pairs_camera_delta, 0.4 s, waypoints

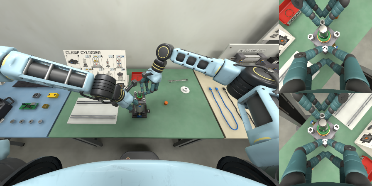R 37 -12 538, -34 75 57, -64 -63 44, 7, tips 19 -13 130, 19 10 130, -19 5 128, -19 -5 128. L -37 49 496, 34 30 89, 64 62 -45, 7, tips 19 11 129, 19 -13 131, -19 -4 128, -19 7 128. Base. Head 0 54. Camera 620, 0 -58 -81

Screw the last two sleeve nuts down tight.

R: position x=+4 y=+6 z=-5 rotation rx=-0.7 ry=+13.2 rz=+19.4 grip=+2 thumb thumb_x=+0 thumb_y=-2 thumb_z=+0 index index_x=+0 index_y=+2 index_z=+0 middle middle_x=+0 middle_y=+2 middle_z=+0 ring ring_x=+0 ring_y=-2 ring_z=+0 | L: position x=-3 y=-7 z=+4 rotation rx=+0.6 ry=+14.2 rz=+18.4 grip=+2 thumb thumb_x=+0 thumb_y=+2 thumb_z=+0 index index_x=+0 index_y=-2 index_z=+0 middle middle_x=+0 middle_y=-2 middle_z=+0 ring ring_x=+0 ring_y=+2 ring_z=+0 | base forward=+0 left=+0 turn_left=+0.0
